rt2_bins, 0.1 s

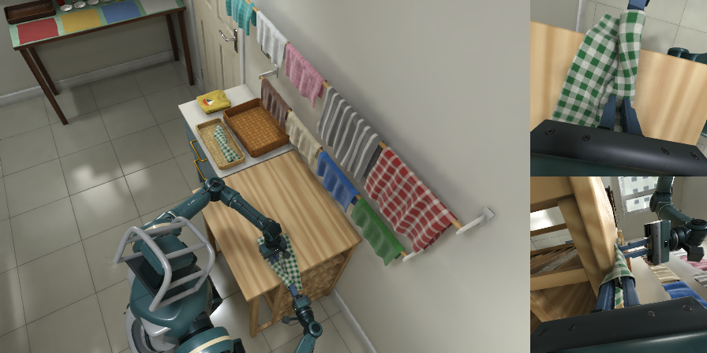R 466 -73 5, 8 100 -1, -3 1 100, 13. L 457 44 23, 1 -17 -98, -100 1 -1, 12. Base. Camera 76 -468 1510, 30 50 -81, 88 -48 3

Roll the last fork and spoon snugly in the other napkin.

0 127 127 128 128 128 128 224 128 128 128 128 128 128 228 128 128 128
